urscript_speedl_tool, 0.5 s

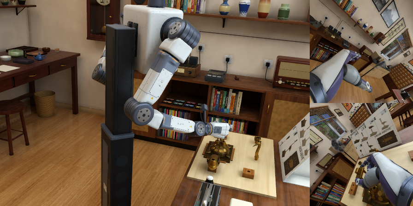R 381 611 1441, 32 23 92, 94 1 -33, 23, tips 13 20 124, 14 71 125, 6 45 63, -10 43 56, -22 42 51. L -9 249 1953, 97 14 -19, -20 4 -98, 96, tips 15 12 123, 21 -106 124, 4 -106 125, -13 -107 122, -28 -104 102. Base. Camera 782, 2 34 94, 100 -6 0

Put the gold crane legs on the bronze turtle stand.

speedl(in_tool([-0.023, 0.001, 0.005, 0.00, 0.00, 0.01]), a=5) # right
rq_move(234) # right
set_thumb([0.002, 0.000, 0.001]) # right
set_index([0.000, 0.000, 0.000]) # right
set_middle([0.000, 0.000, 0.000]) # right
set_ring([0.000, 0.000, 0.000]) # right
set_little([0.000, 0.000, 0.000]) # right
speedl(in_tool([0.000, 0.000, 0.000, 0.00, 0.00, 0.00]), a=5) # left
rq_move(0) # left
set_thumb([0.000, 0.000, 0.000]) # left
set_index([0.000, 0.000, 0.000]) # left
set_middle([0.000, 0.000, 0.000]) # left
set_ring([0.000, 0.000, 0.000]) # left
set_little([0.000, 0.000, 0.000]) # left
set_base([0.000, 0.000, 0.000])
